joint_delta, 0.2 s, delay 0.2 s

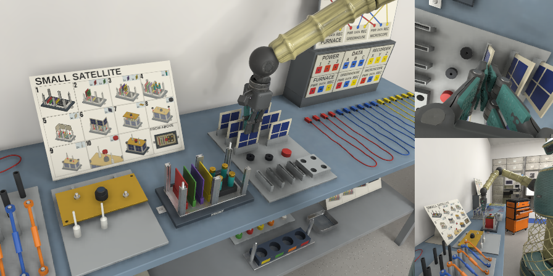R joints 127 43 30 109 -71 -53 -18, 704 -312 908, 1 0 -100, 89 -46 0, 2. Torso joints 656. Camera 333 580 1518, 42 -70 -57, -82 -56 9

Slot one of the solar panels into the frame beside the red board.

R520502501503514485493498
